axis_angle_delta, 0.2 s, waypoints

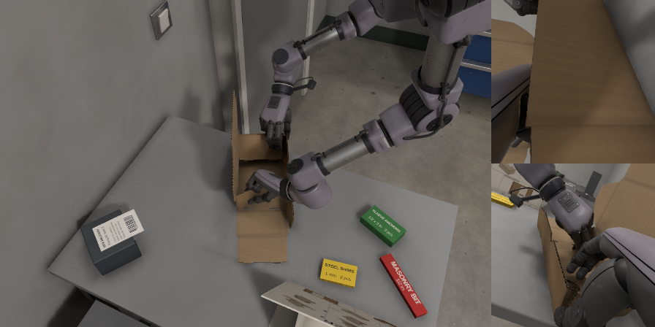R 189 -101 61, -2 35 -94, 65 71 26, 48, tips 15 16 124, 23 78 125, 5 79 126, -11 40 66, -27 38 60. L 317 53 24, 68 -1 -73, -12 99 -12, 0, tips 11 -39 123, 21 -51 125, 5 -51 124, -12 -43 55, -28 -41 51. Base. Camera 424 706 1012, -9 -62 -78, -98 21 -5

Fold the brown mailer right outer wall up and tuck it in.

right position: -0.3 0.2 0.0; rotation: 0.06 -0.23 -0.97 6.7; gripper: 4.7; thumb: 0.0 0.0 0.0; index: 0.0 -0.1 0.0; middle: 0.0 -0.3 0.0; ring: 0.0 0.0 0.0; little: 0.0 0.0 0.0
left position: -0.1 0.0 -0.9; rotation: -0.05 0.97 -0.24 0.9; gripper: 0.0; thumb: 1.0 -3.7 -2.0; index: -0.2 1.8 -0.9; middle: 0.0 1.6 -1.0; ring: 0.0 0.1 0.1; little: 0.0 0.1 0.1
base: 0.0 0.0 0.0
